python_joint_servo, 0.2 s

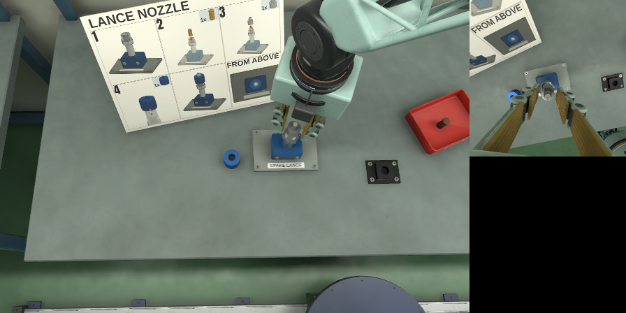R joints -32 31 121 0 27 -127, 564 338 164, 0 0 -100, -36 -93 0, 41. Torso joints 161. Camera 276 473 894, 30 -1 -96, -3 -100 0
arm.servo_j([-0.565, 0.547, 2.120, -0.001, 0.473, -2.208])
arm.gripper.move(0.041)
torso.move(0.161)

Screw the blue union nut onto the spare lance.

arm.servo_j([-0.568, 0.517, 2.108, -0.001, 0.515, -2.236])
